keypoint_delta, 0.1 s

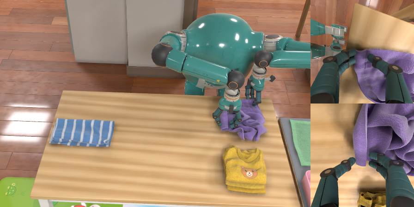R 318 1176 1149, -1 100 0, 100 1 -4, 31, tips 0 -25 145, 12 23 147, -12 23 147. L 462 1195 1313, 1 100 0, 20 0 -98, 24, tips 0 21 145, 12 -19 146, -12 -20 146. Base. Camera 1993, 1 68 73, 100 -2 0

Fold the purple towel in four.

R500500500509501499491501499t500504500i500495500m500495500 L501502496498499507501499495t500497501i500505500m500503500
